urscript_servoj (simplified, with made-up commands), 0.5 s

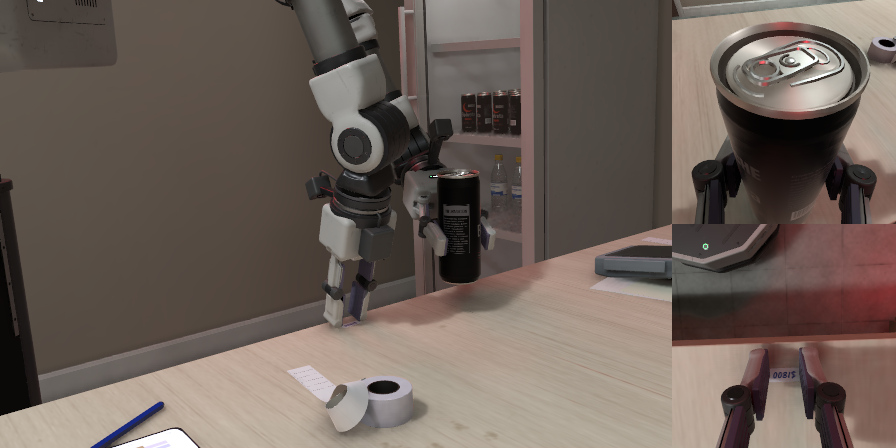R joints 96 -6 77 -153 33 27, 532 -150 18, -21 21 -95, 71 71 0, 22. L joints 85 -14 60 116 -53 23, 669 -72 82, 38 -84 -38, -91 -41 0, 50. Torso joints 772. Camera 705 -997 311, -20 96 -21, 98 19 -6
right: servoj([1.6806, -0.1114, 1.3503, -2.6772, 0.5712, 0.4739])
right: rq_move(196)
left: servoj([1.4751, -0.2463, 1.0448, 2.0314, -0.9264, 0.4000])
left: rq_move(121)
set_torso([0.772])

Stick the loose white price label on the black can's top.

right: servoj([1.6822, -0.1112, 1.3568, -2.6675, 0.5654, 0.4625])
left: servoj([1.4794, -0.2473, 1.0530, 2.0354, -0.9288, 0.3948])
left: rq_move(143)
